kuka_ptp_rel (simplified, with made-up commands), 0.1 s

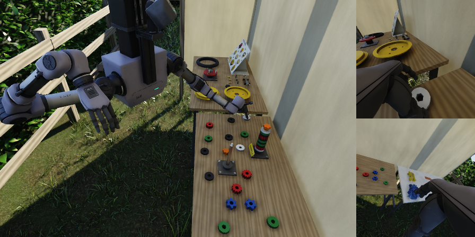R joints 50 98 125 -76 96 -145, 288 -345 1393, 0 0 -100, 100 0 0, 96, tips 15 -12 123, 26 105 124, 5 106 125, -16 106 122, -40 102 103. L joints -8 45 71 3 -68 140, 330 745 861, 38 24 -89, 60 -80 4, 49, tips 15 -2 125, 24 -89 126, 5 -43 75, -11 -40 66, -27 -38 60. Torso joints 541. Base. Camera 892 -581 1867, -56 56 -62, 71 71 0

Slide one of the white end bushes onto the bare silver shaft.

R: PTP_REL {A1 0.10, A2 -0.13, A3 0.05, A4 -0.03, A5 0.15, A6 0.08}
L: PTP_REL {A1 0.68, A2 -0.94, A3 -1.76, A4 -1.05, A5 1.35, A6 -0.23}
L: GRIP(36.9)
L: SET_thumb({thumb_x 0.0, thumb_y -3.4, thumb_z 0.0})
L: SET_index({index_x -0.2, index_y 3.5, index_z 0.0})
